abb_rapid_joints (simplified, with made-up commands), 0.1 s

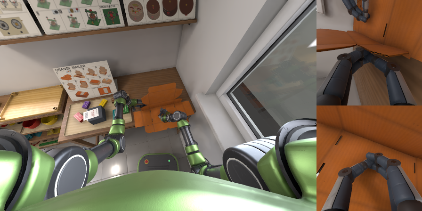R joints -12 -10 101 44 -71 39, 505 -45 843, 70 25 -67, 52 -82 24, 0, tips 0 3 141, 12 1 145, -12 2 142. L joints 4 15 76 25 -93 -83, 569 88 872, 12 -89 -43, -14 42 -90, 0, tips 0 -3 141, 12 -2 144, -12 -2 144. Torso joints 676. Base. Head -2 60. Camera 96 -2 1665, 50 -2 -87, -3 -100 0
T_ROB_R: MoveAbsJ [-11.6,-10.5,101.2,44.5,-70.7,38.5], v10, fine, tool0;
T_ROB_R: g_MoveTo 0.0;
T_ROB_R: Set_thumb [0.0,3.1,140.8];
T_ROB_R: Set_index [11.5,1.4,144.6];
T_ROB_R: Set_middle [-11.5,1.8,142.5];
T_ROB_L: MoveAbsJ [4.5,14.7,76.1,24.5,-92.7,-83.1], v10, fine, tool0;
T_ROB_L: g_MoveTo 0.0;
T_ROB_L: Set_thumb [0.0,-2.7,141.1];
T_ROB_L: Set_index [11.5,-1.6,144.3];
T_ROB_L: Set_middle [-11.5,-1.9,144.2];
Set_torso [675.9];
Set_base [0.0,0.0,0.0];
Set_head [-2.0,59.9];

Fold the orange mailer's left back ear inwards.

T_ROB_R: MoveAbsJ [-11.4,-10.1,98.8,44.9,-70.3,37.8], v150, fine, tool0;
T_ROB_R: Set_thumb [0.0,19.1,129.7];
T_ROB_R: Set_index [11.5,-14.4,135.8];
T_ROB_R: Set_middle [-11.5,-14.3,135.6];
T_ROB_L: MoveAbsJ [6.2,11.7,79.7,23.8,-95.5,-77.1], v200, fine, tool0;
T_ROB_L: Set_thumb [0.0,-19.8,129.7];
T_ROB_L: Set_index [11.5,13.6,136.1];
T_ROB_L: Set_middle [-11.5,13.6,136.1];
Set_torso [674.8];
Set_base [0.0,0.1,0.0];
Set_head [-2.1,59.8];
